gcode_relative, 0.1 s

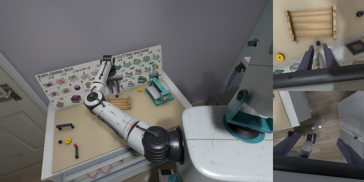R 380 -221 256, 0 0 -100, 2 -100 0, 128. L 538 485 72, 0 0 -100, -15 99 0, 32. Base. Camera -136 272 784, 68 6 -73, 3 -100 -6

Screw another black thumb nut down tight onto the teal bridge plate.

T2 G91 G1 X-0.5 Y-0.5 Z-9.4 A-0.1 B0.0 C-0.3 S31.7
